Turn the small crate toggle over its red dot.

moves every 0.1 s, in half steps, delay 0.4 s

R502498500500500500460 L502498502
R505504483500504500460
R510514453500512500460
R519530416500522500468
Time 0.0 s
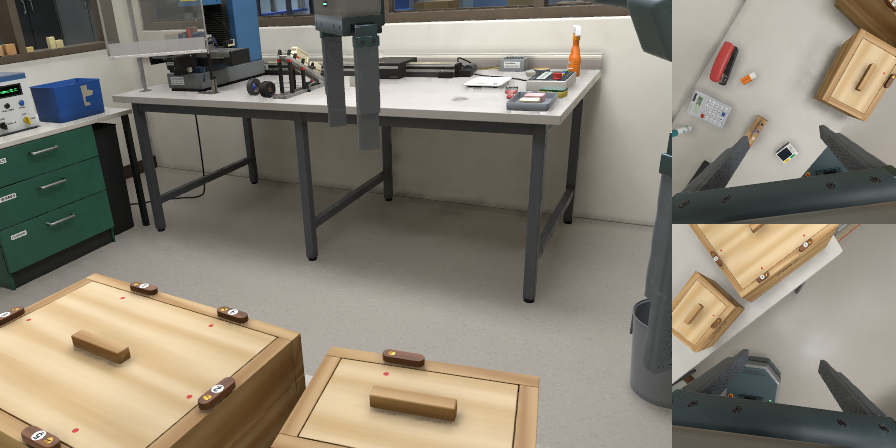C523 R503547437500600500473500596128e548491508 L550556306500600500473500596128e629500273

R524544384500532500500
R528556365500536500500
R529562357500540502500
R529568359500540502500
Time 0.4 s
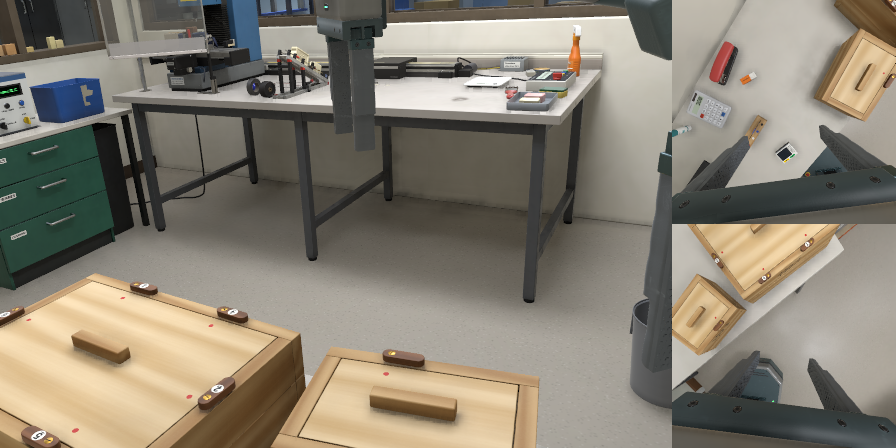C523 R504549431500600500479500598088e547491503 L550556306500600500473500596128e629500273

R528572361498540502500
R527582367498540502500
R527590371498540502500e508546375
R522592394498536502500
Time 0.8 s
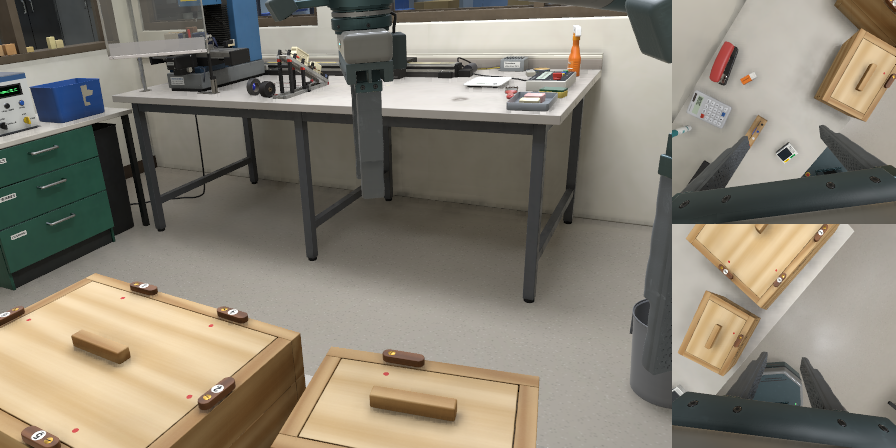C523 R508559407500600501501499600060e544496484 L550556305500600500473500596128e629500273

R517586424498530502500
R510566457498520502500
R505538483498512502500
R503514496
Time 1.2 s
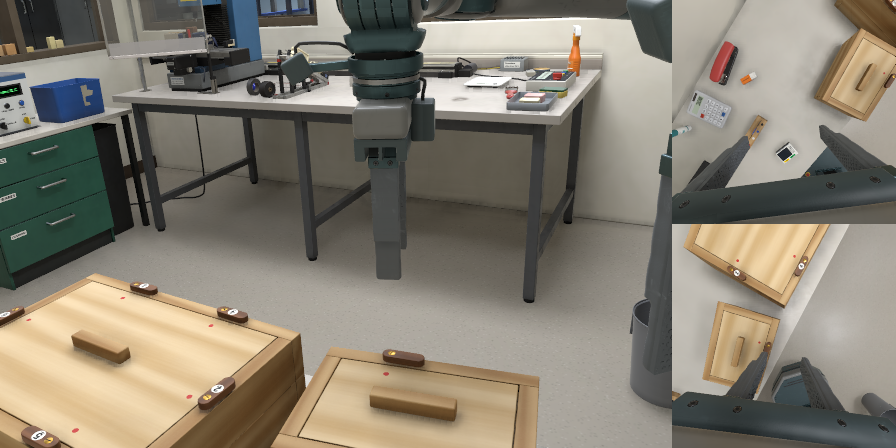C523 R512574385500600501524499597060e545503464 L550556305500600500473500596128e629500273

hold
R502498502500500500500
hold
hold
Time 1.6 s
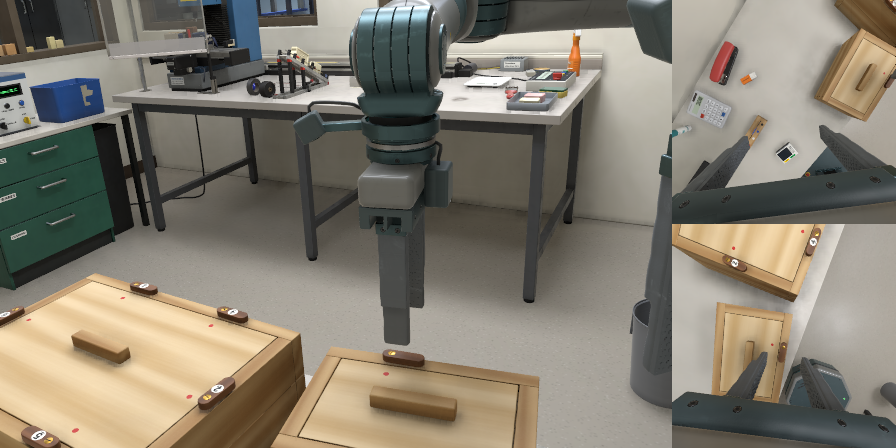C523 R513582380500600500532500595060e545507459 L550556306500600500473500596128e629500274

R500520500500500500480
R498540500500502500470
R500550500
R500544502500502500494
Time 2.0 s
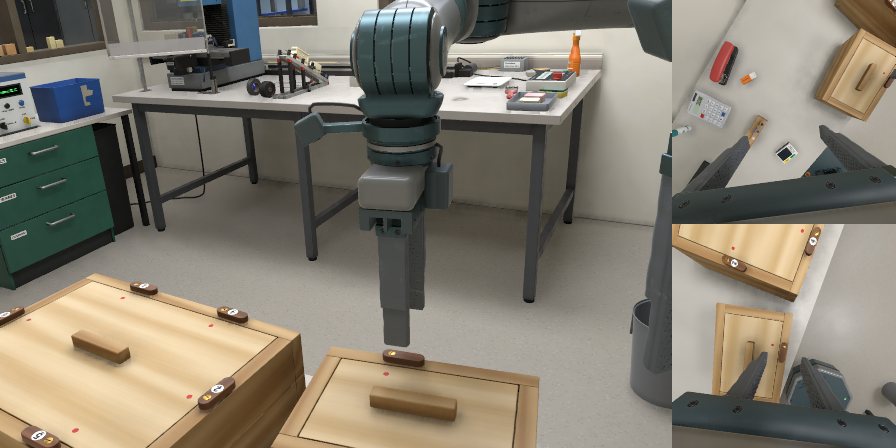C523 R513582379500600500533500595060e545508459 L550556305500600500473500596128e629500273

R502532502
R502522502
R502512502
R502504502
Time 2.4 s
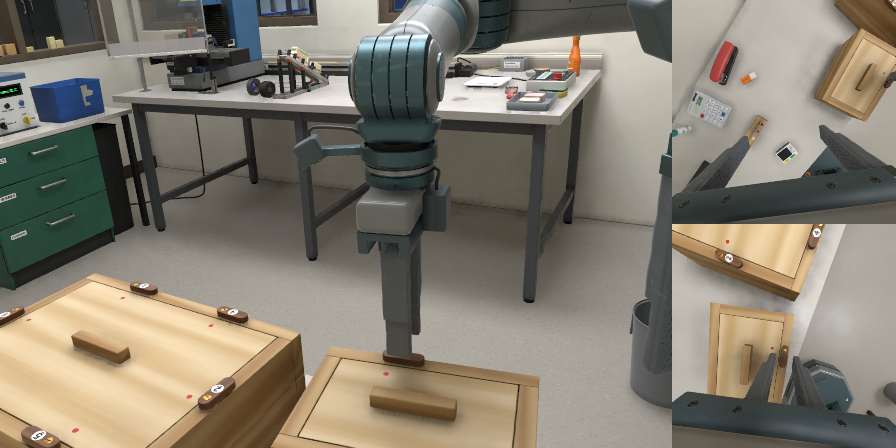C523 R513588379500600500534499594024e545511458 L550556306500600500473500596128e629500273

R502500502
R502498502500500500476
hold
hold
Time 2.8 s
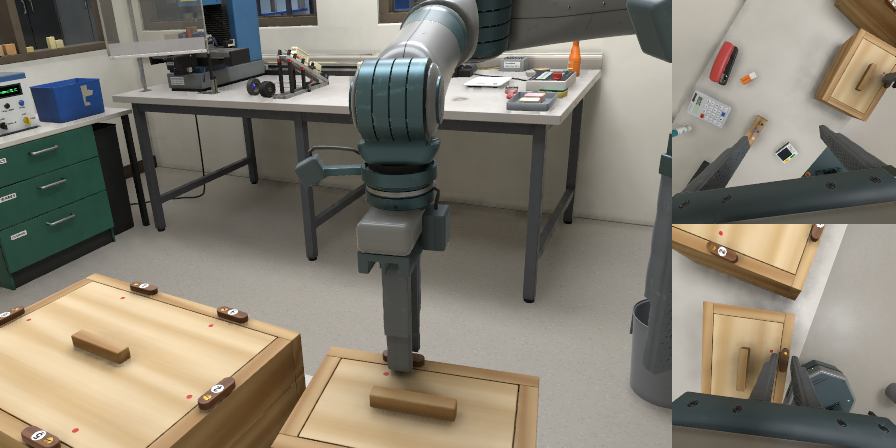C523 R512592379500600500534500594025e546514457 L550556306500600500473500596128e629500274

hold
hold
hold
hold
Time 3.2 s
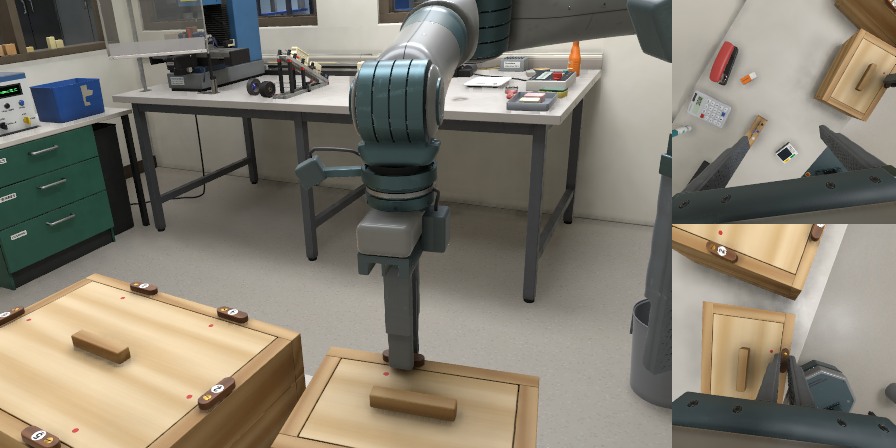C523 R512593379500600501534499594014e546514457 L550556305500600500473500596128e629500273

hold
R503496505
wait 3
R504494503498516500500
R502494502498536500500
R500494500500558500500
R498494500500574500500
R498494500500584500500
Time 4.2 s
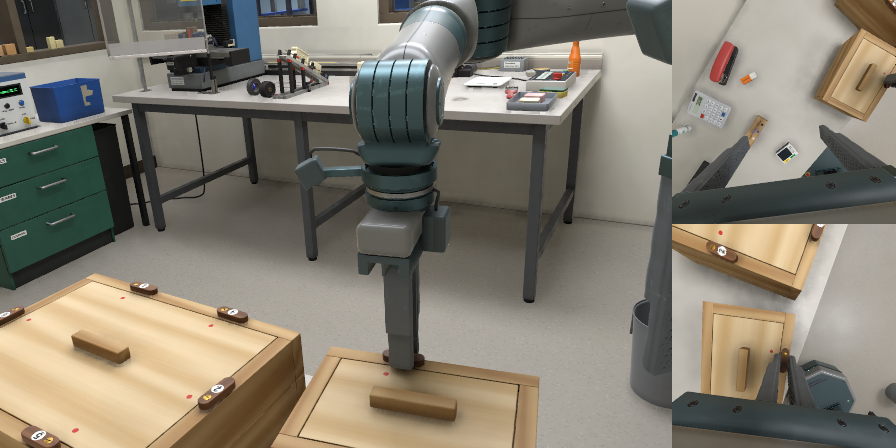C523 R512593379500600500535500594014e545514457 L550556305500600500473500596128e629500273

R496494499500588500500
R494494499500590500500
R494494501500590500500
R494494501500590500500
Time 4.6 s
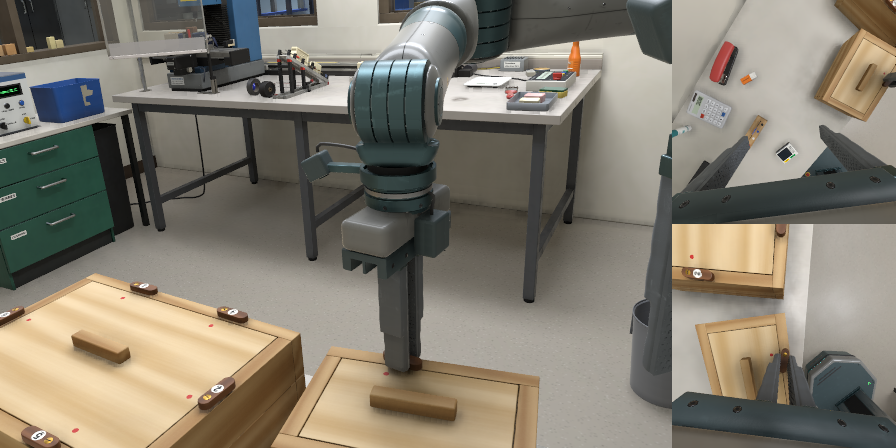C523 R512593378500600500567500574014e546514457 L550556305500600500473500596128e629500273

R493494503500590500500
R493494505500590500500
R493496505500586500500
R495496507500574500500
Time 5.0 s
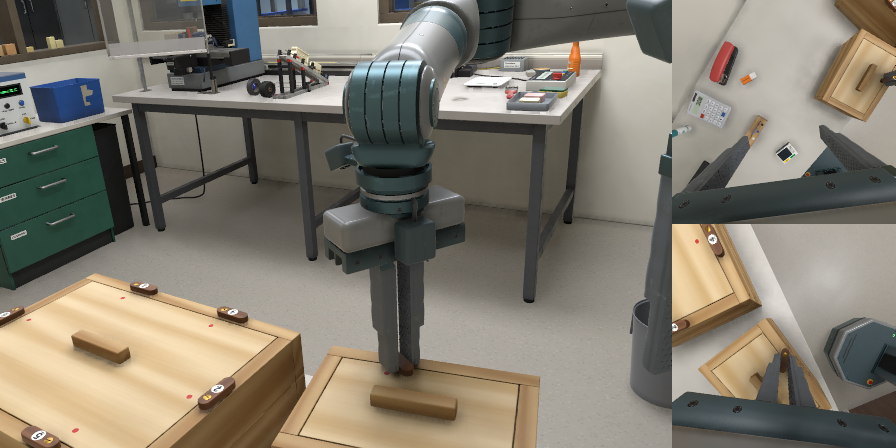C523 R511593377500600500593500538014e546514456 L550556305500600500473500596128e629500273

R497496506500558500500
R499496506500538500500
hold
hold
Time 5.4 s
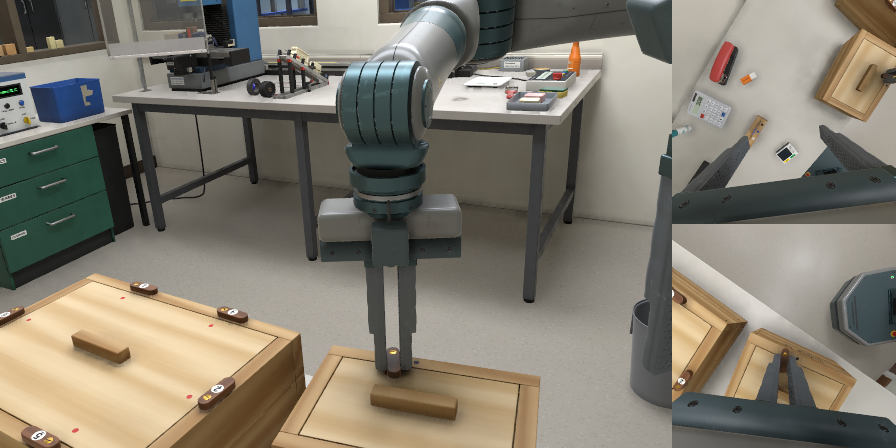C523 R509593377500600500599500489014e546514455 L550556305500600500473500596128e629500273

hold
hold
R503496505500500500514
hold
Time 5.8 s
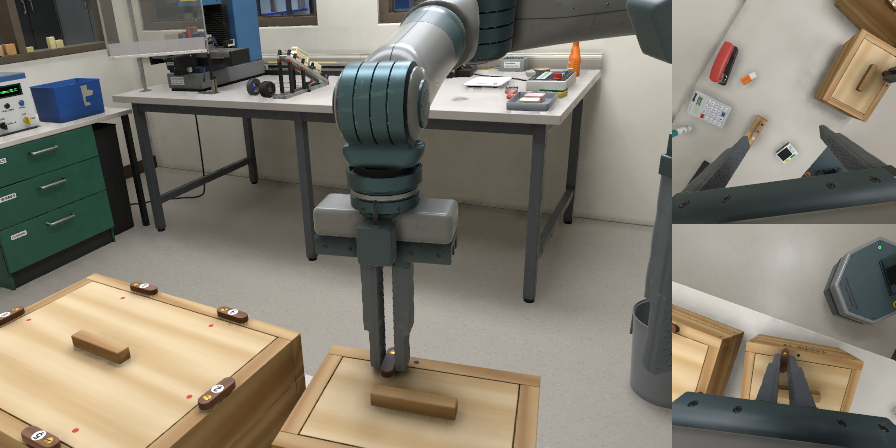C523 R509593378500600500595500468014e546514454 L550556305500600500473500596128e629500273

hold
hold
R502494502498500500540
R502470502498500500540
R502440502500500500519
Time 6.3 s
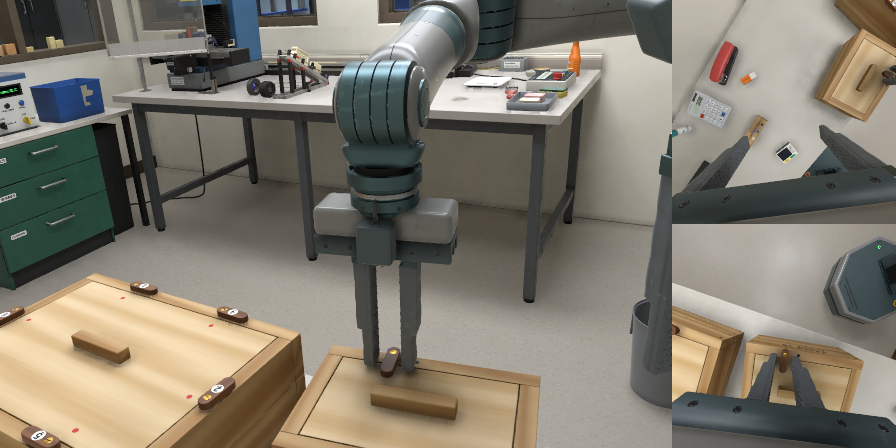C523 R509592378500600500595500468028e546513455 L550556306500600500473500596128e629500274

R501402504500500500500
R501378504
R501370504
R502380502
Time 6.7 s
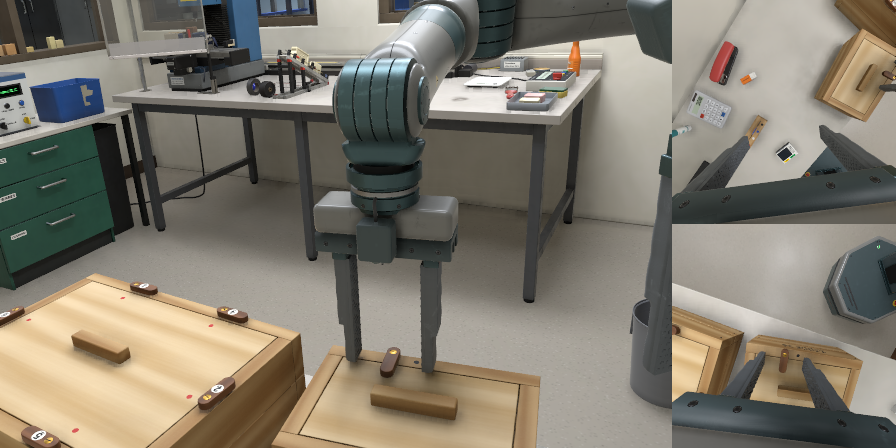C523 R509591378500600499595500468068e546513455 L550556305500600500473500596128e629500274

R502418502
hold
hold
hold
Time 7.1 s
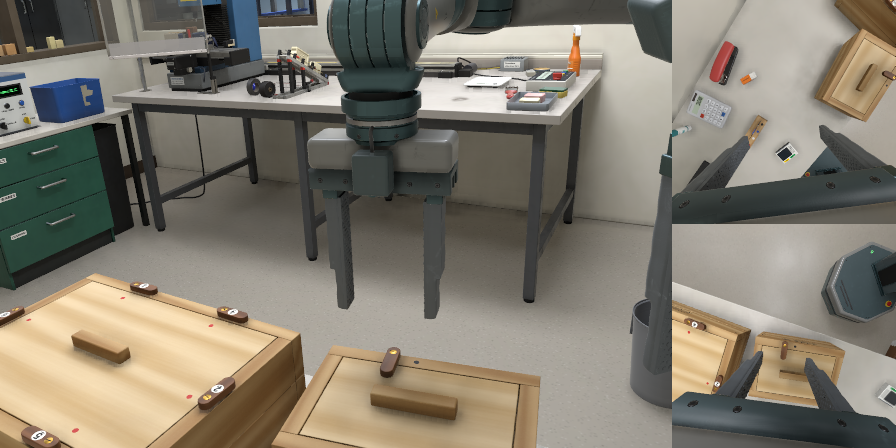C523 R509574378500600499595500468076e546503456 L550556305500600500473500596128e629500273

hold
hold
hold
hold
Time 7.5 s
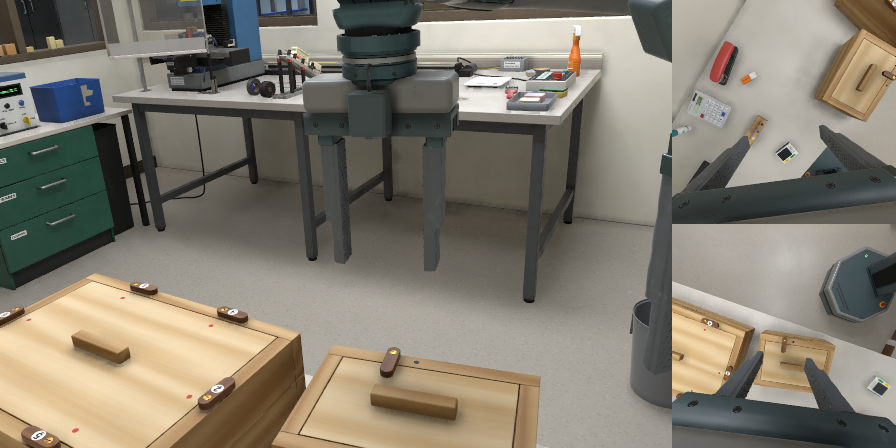C523 R509564378500600499595500468076e547498455 L550556305500600500473500596128e629500274

hold
hold
hold
hold
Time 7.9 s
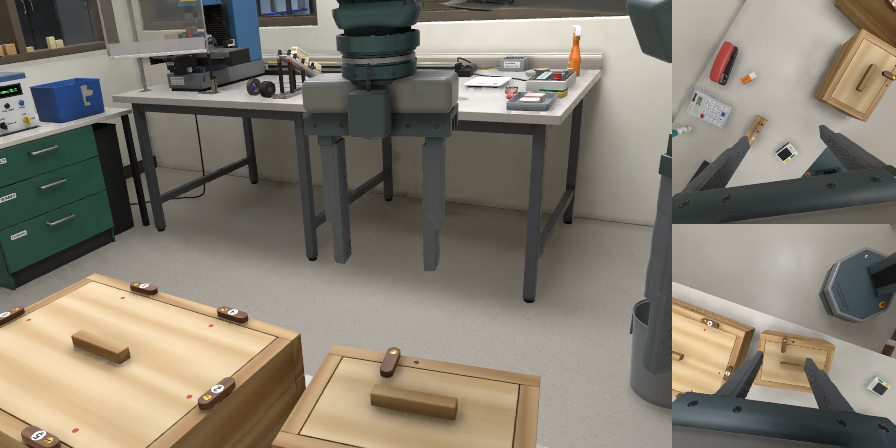C523 R509563378500600499595500468076e547498455 L550556306500600500473500596128e629500273

hold
hold
hold
hold
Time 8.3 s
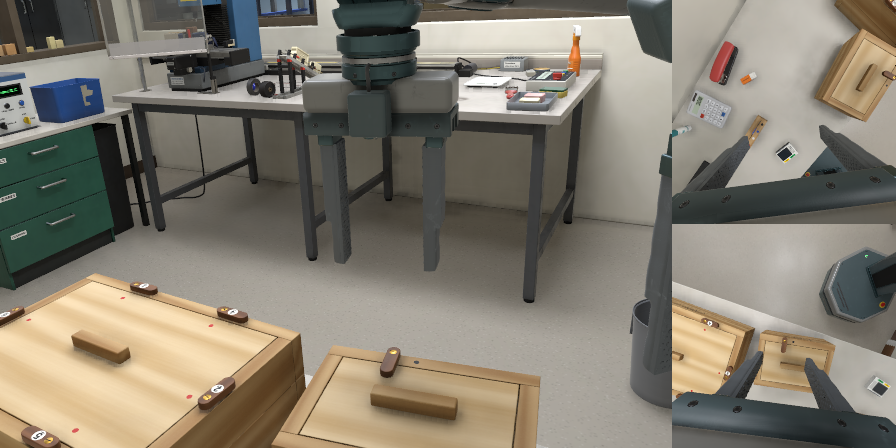C523 R509564378500600499595500468076e547498455 L550556305500600500473500596128e629500273

done
